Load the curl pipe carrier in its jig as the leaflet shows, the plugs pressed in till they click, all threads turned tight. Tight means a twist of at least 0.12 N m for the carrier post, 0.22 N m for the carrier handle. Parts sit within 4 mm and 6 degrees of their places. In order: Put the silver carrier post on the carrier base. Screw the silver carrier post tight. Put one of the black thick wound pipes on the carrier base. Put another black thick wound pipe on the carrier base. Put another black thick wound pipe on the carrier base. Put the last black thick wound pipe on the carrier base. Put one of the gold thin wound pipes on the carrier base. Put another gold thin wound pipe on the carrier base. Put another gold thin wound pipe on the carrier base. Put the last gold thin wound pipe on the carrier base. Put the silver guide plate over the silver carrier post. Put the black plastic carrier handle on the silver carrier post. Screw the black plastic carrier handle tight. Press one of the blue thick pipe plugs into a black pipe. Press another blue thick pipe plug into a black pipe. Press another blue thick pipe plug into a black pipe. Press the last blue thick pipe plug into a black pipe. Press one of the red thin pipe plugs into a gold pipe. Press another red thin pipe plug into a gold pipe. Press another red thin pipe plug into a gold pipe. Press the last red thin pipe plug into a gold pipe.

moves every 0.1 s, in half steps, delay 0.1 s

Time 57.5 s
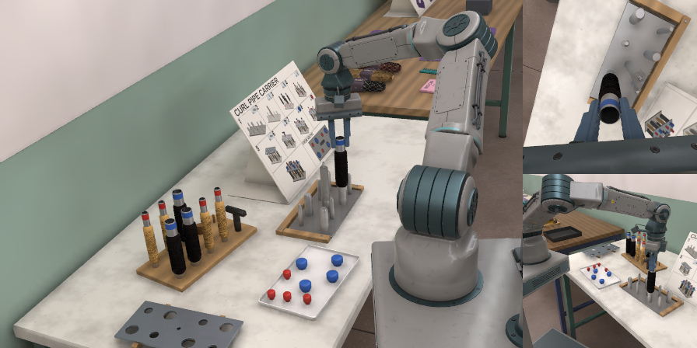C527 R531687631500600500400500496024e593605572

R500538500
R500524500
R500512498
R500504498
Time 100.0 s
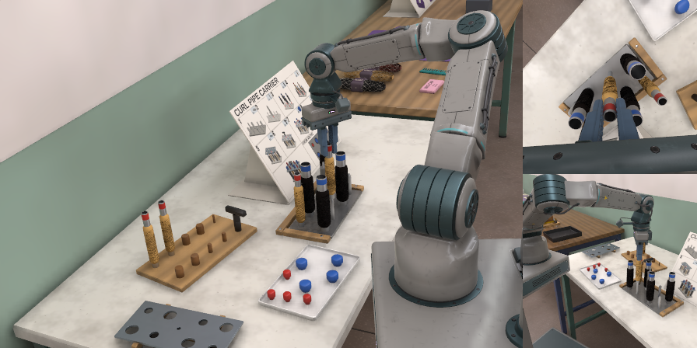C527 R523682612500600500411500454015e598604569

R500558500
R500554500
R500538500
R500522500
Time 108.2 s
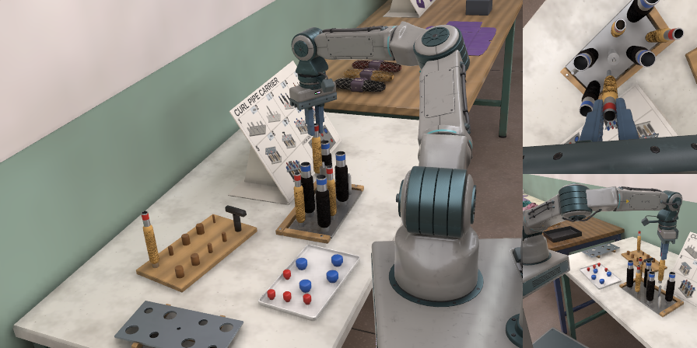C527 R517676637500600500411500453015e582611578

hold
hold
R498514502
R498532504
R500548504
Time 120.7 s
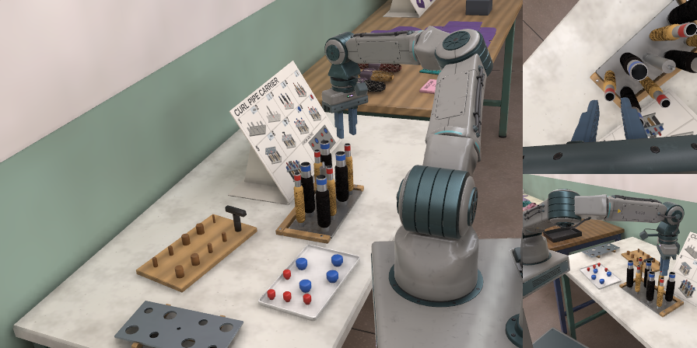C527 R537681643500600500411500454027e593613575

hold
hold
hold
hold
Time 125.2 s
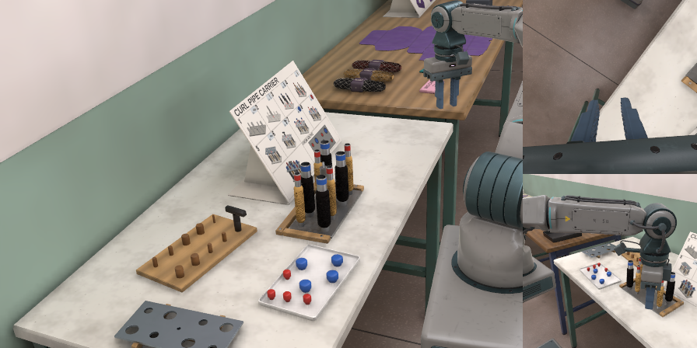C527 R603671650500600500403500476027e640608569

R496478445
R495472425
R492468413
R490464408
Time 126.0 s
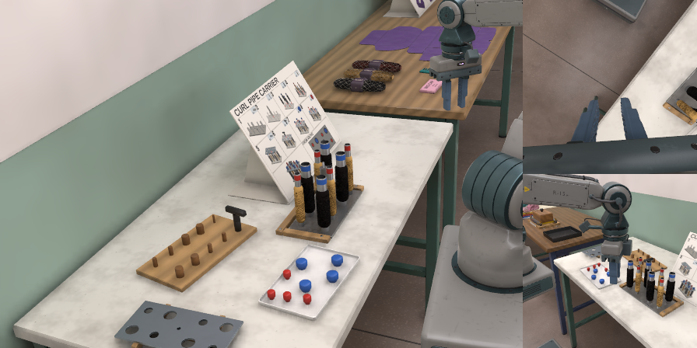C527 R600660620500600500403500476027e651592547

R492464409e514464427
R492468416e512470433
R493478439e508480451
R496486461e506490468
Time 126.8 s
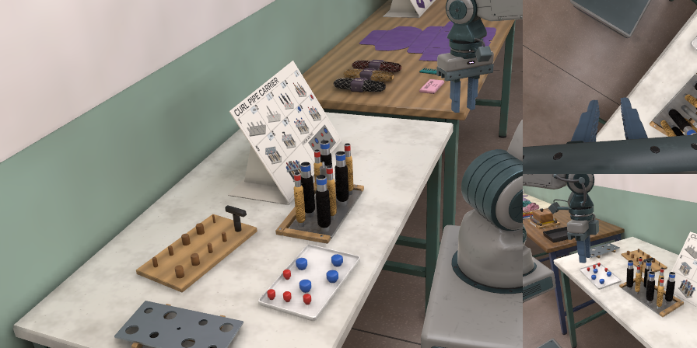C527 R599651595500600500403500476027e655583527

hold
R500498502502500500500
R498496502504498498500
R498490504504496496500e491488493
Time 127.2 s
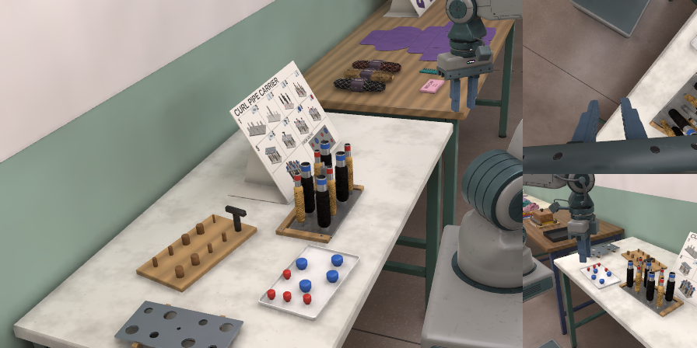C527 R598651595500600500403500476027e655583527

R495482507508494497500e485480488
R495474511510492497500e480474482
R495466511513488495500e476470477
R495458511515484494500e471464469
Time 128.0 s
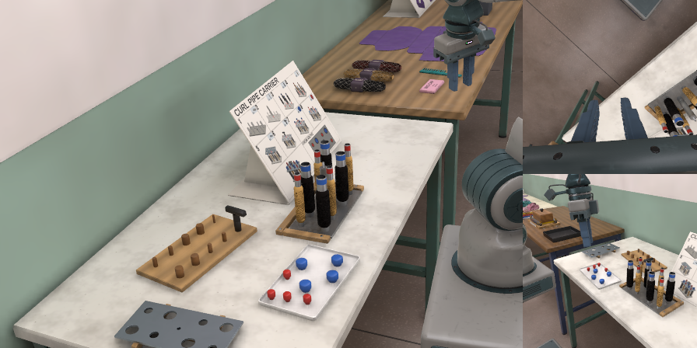C527 R598635598506598519411513457027e644569513

R507446493509468489500e458466445
R505446493510464485500e452466446
R499450494508462483500e443464449
R495456493504460480500e435466456
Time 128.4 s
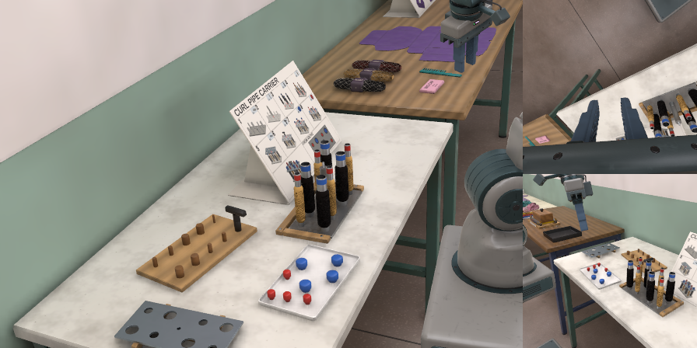C527 R599624597509596527426525437027e634562501

R490462497503458478500e430468462
R488468501499456476500e425472471
R485476504497454475500e422474481
R483488510493454473500e419478491
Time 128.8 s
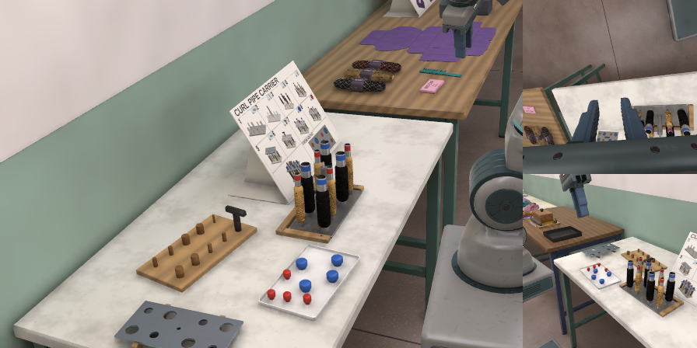C527 R597616597515593532455535418027e618556495

R482500514491452473500e419480503
R482510520487452474500e420484513
R483520524484452478500e425488526
R485530528480452480500e432494534
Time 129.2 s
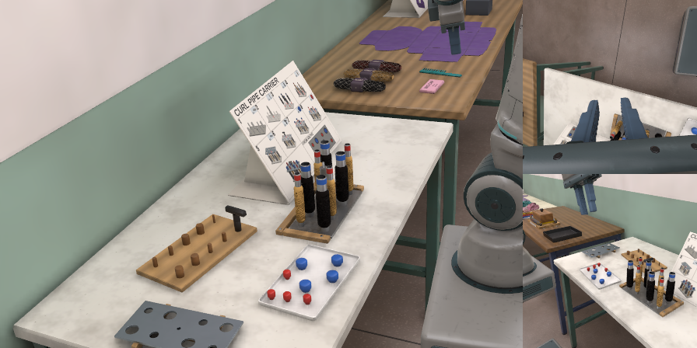C527 R594616599521592532488535407027e605553496

R490540531478450481500e438498545
R494550534478450483500
R498558534477452487500
R500564532477454491500e465508562
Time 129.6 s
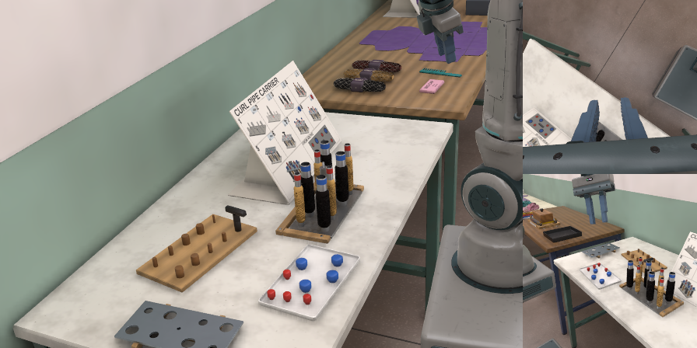C527 R592624606524594525527519405027e591552505

R506566531476456495500e478512566
R513574530476454497500e488516571
R513576530478458501500e494518568
R511570523481462504500e501518563
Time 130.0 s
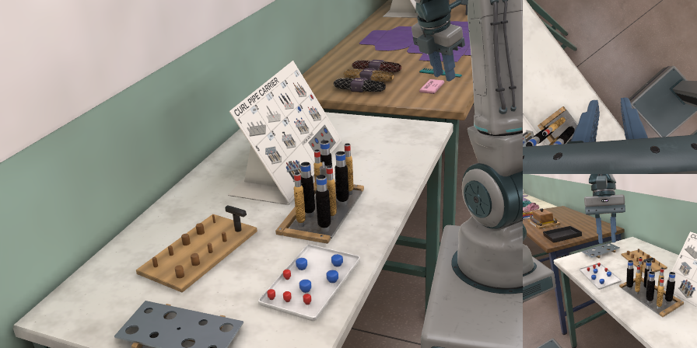C527 R593641613521597515560499420027e585555523

R514566520483464506500e507518559
R516564518485466508500e514518556
R516562516487470511500e518518550
R515556512489472511500e521518545
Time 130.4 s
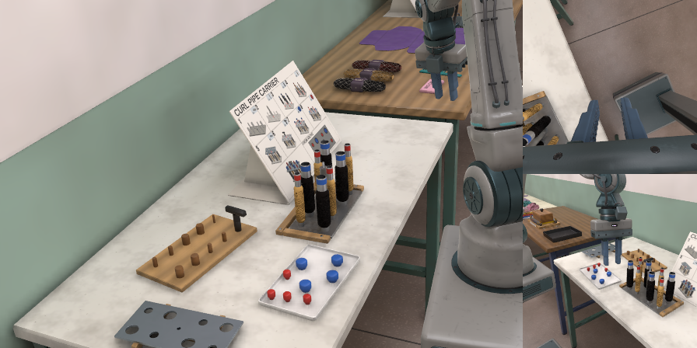C527 R596655618513599507579494439027e587560535

R513548508491476509500e524518539
R511542507493480509500
R511538507495482509500
R509532505497484508500
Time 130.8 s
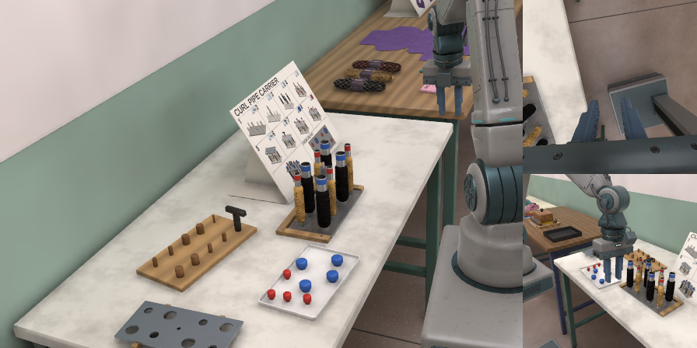C527 R599666619505600502588496454027e592563543

R506524503497488508500
R504516500499492506500
R504510500
R502504500
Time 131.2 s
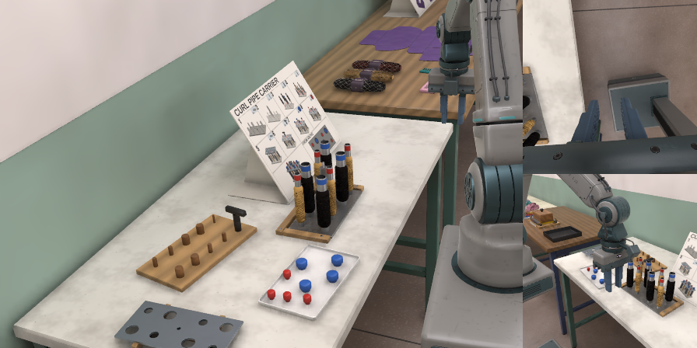C527 R600671620500600500592500461027e594565546

hold
hold
R500498500
R500482500
R498462498
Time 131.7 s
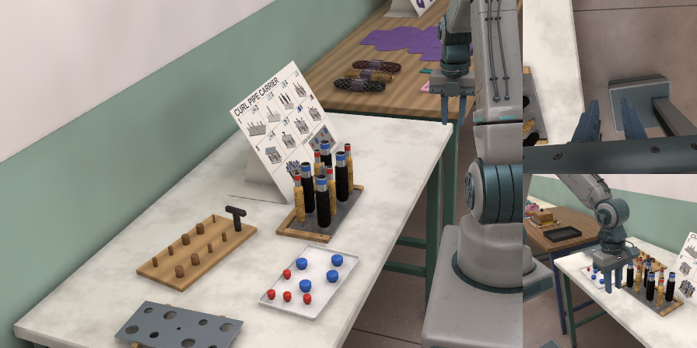C527 R601671620500600500592500461027e594565546

R493428493498498500500
R481402490500498500540
R451394486510500501540
R419404483518502502540
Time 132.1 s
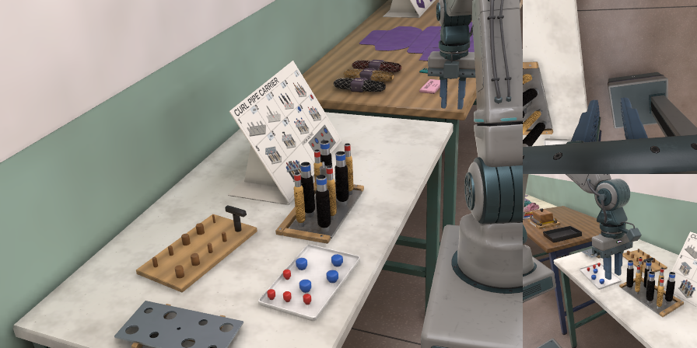C527 R598654619500600501592500462045e592559535

R396420480526502505518
R384436479532502506500
R378446474532502504500
R377454470532504504500
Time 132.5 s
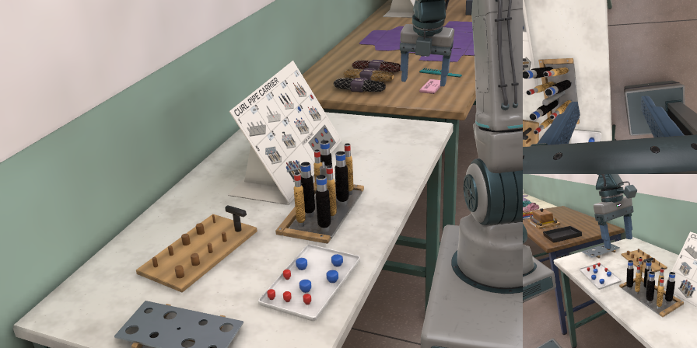C527 R575637615497598522592511461078e588554516

R375464463532504506500
R378470458531504508500
R383474450529506507500
R389478447527508507500
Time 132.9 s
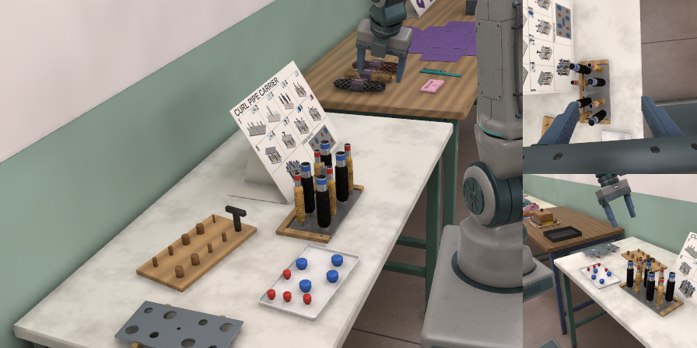C527 R548630606494590544590524463078e588552502

R398486446525508507500
R406492445523506507500
R412498442523506509500
R417502438521508508500
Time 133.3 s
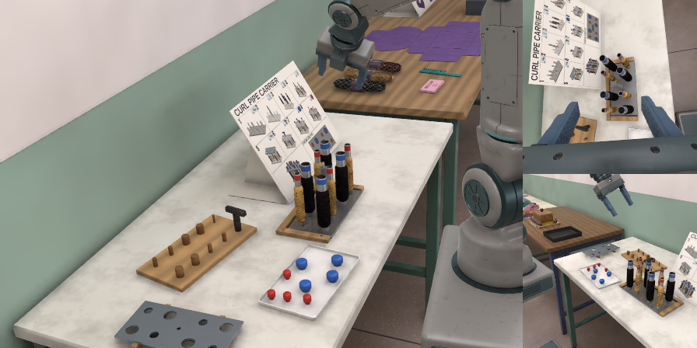C527 R527627594493580560587535464078e587552497

R423508435521508510500
R425514433521508512500
R430522427519506512500
R433530420517506514500
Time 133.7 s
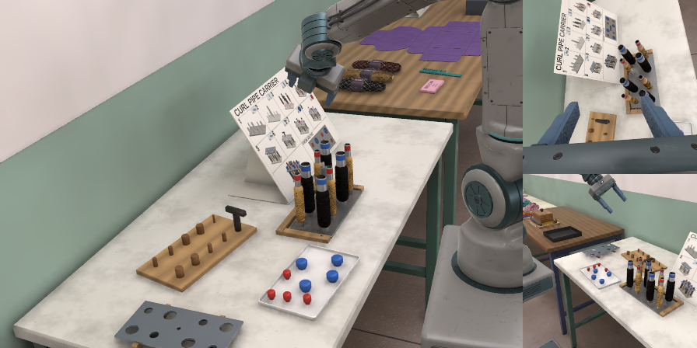C527 R510629579491569572582547466078e585552498

R435542414516506516500
R438550408516506518500
R441562405514504520500e434516567
R447572403510502521500
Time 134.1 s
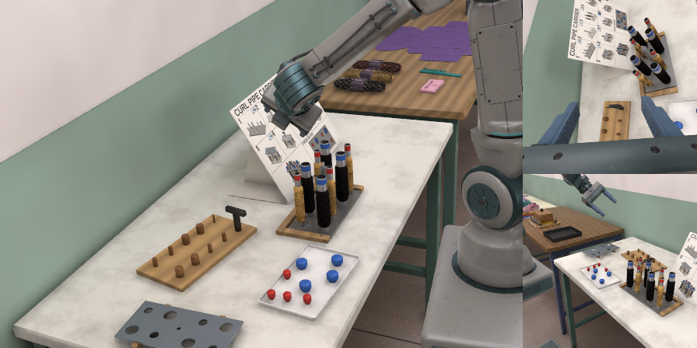C527 R498637563487559579576558469078e578553504

R454582408507500525500
R460590407505496527500
R468598412503492527500
R473604416499488528500
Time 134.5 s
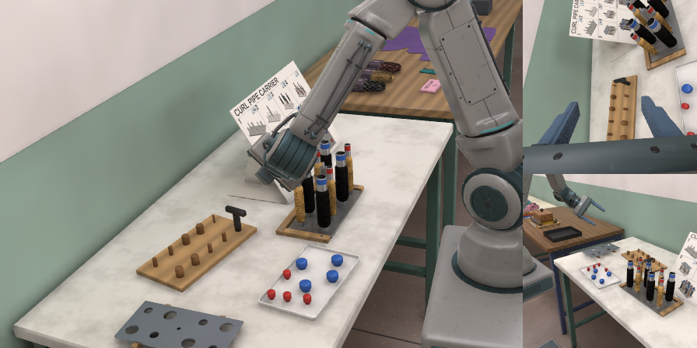C527 R487657539475550583563573474078e551563519

R479608419497484530500e378576514
R483610422496480532500e375590504
R482614425496472534500e376606490
R480612425494466536500e382620476
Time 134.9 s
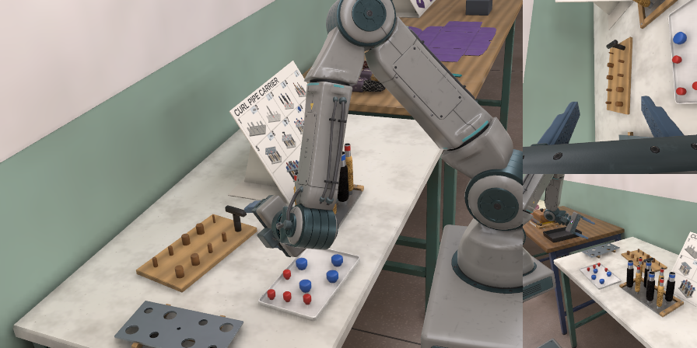C527 R483680522454543577548586481078e524582519

R477604423494460538500e391628463
R471594420494454538500e410620427
R462576425496452534500e436592392
R455556432499456530500e459568383
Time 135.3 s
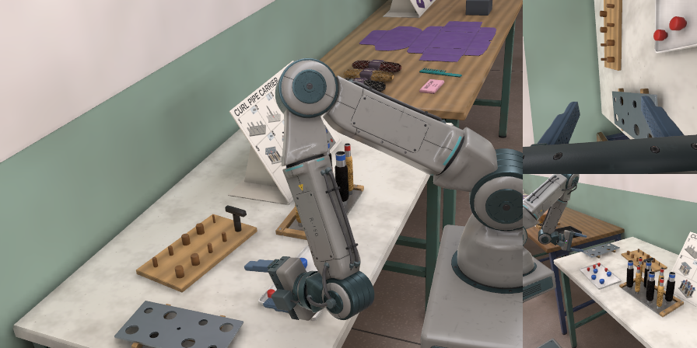C527 R478700508427532560531594488078e507603510

R455542453500468520500e479552405
R461536473501478512500e487540434
R473528491e495528459
R484520500500496502500e497516475
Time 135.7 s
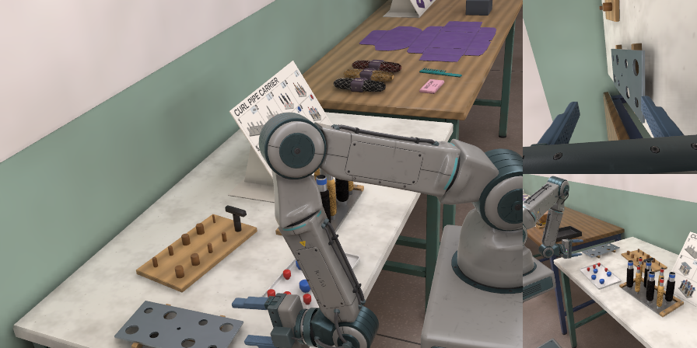C527 R469711497409518538516598494078e501617488

R494510503
hold
hold
hold
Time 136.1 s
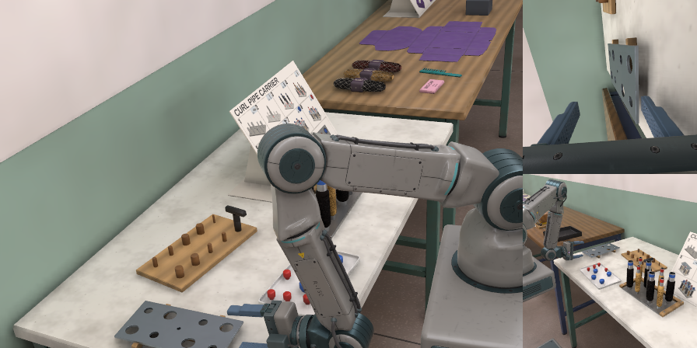C527 R467713497409517537516599494078e501618487

R491508507e502502486
R480516514500502500500e501508476
R474516515e500508486
R472512517e498506502
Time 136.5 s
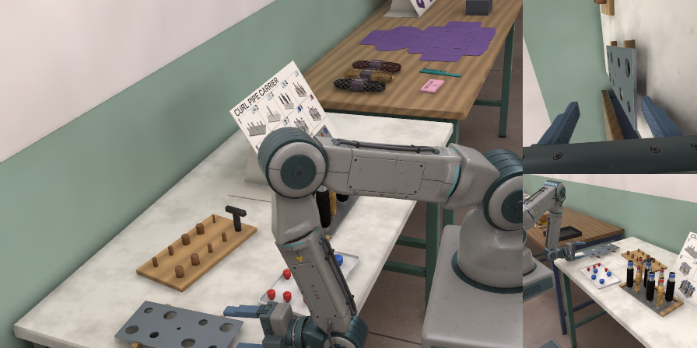C527 R464715499409517538516599494078e501618484

R468508518
R468502516
R475500511
R481500508
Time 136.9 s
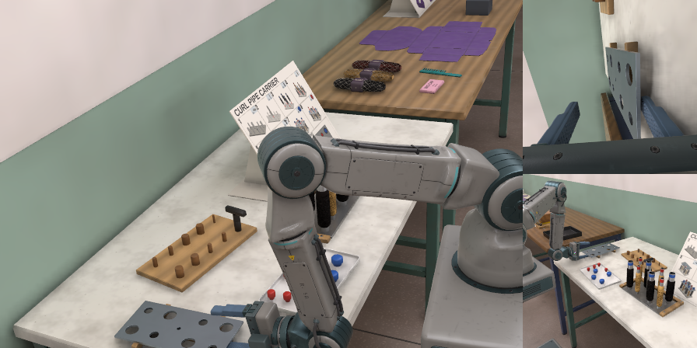C527 R457716503409517538516598494078e500619486

R489500505
R494500503
hold
hold
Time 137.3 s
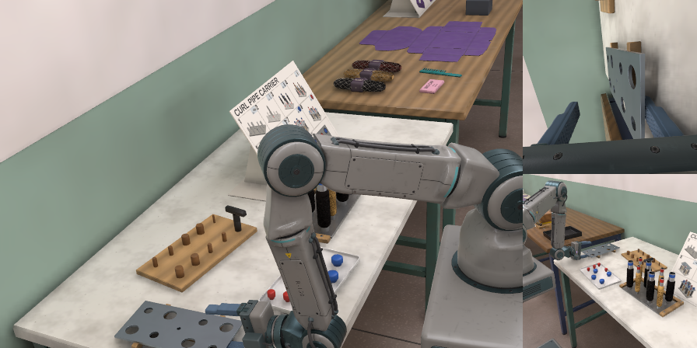C527 R456716503409517538516598494078e500618486

R500500500500500500460
R500500500500500500460
R500500500500500500460
R500498500500500500462
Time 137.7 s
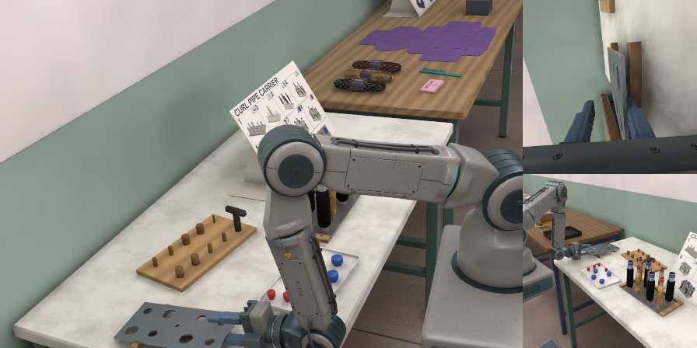C527 R456716503409517538516598494039e500619486

hold
hold
hold
hold
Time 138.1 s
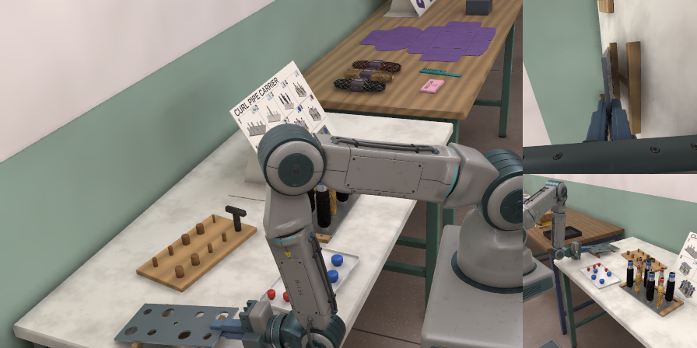C527 R456717503410518538517598493005e501618487

hold
hold
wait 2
R504480500503500508500
R506462499506500517500
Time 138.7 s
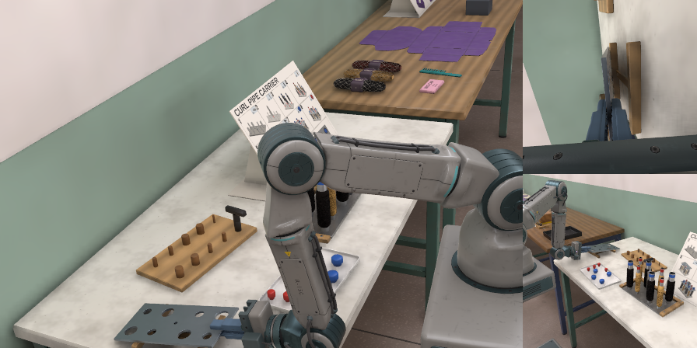C527 R456715503409517538516599494005e501617486

R510444497511500523500e507496460
R514430502511504525500e518486432
R520414522508518517500e531452443
R530408550503532506500
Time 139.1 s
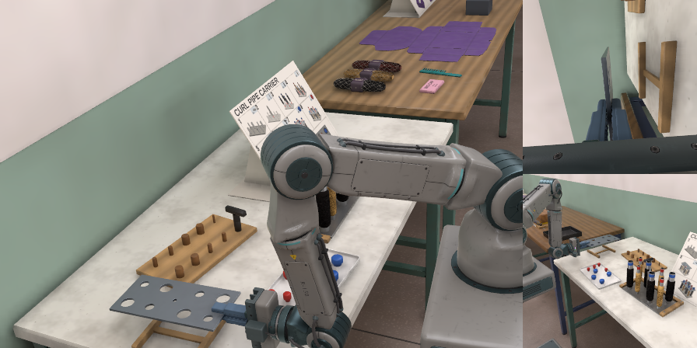C527 R459701505410502544502600500005e505612477

R538408573502538504500
R541414583502536502500
R542420587502534502500
R548424590502534502500
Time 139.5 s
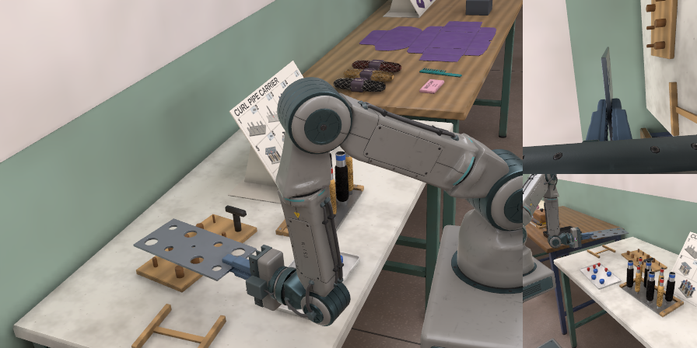C527 R467683522426502567501600499005e513593483

R550428594504534502500
R549432596504534502500
R553438597502538502500
R557442599502540502500
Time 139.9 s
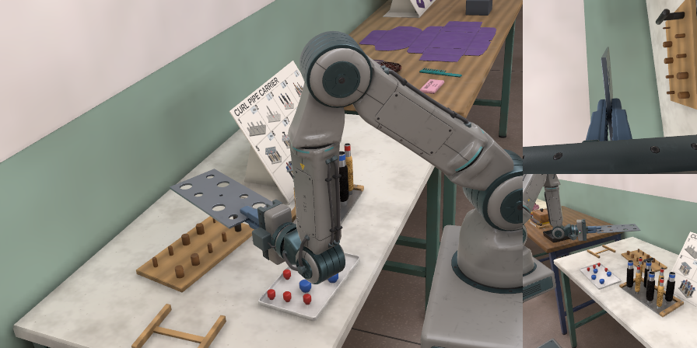C527 R476670540443501582501600499005e520583490

R561452602504544502500
R562464604504546500500
R562478606502546500500
R564490606502546500500
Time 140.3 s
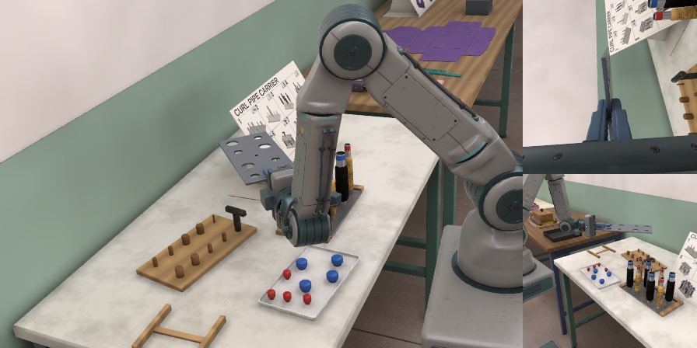C527 R491661565478502597501600499005e528575500

R564506606504546500500
R561518604504544500500
R555530603502542500500
R549540598502540500500
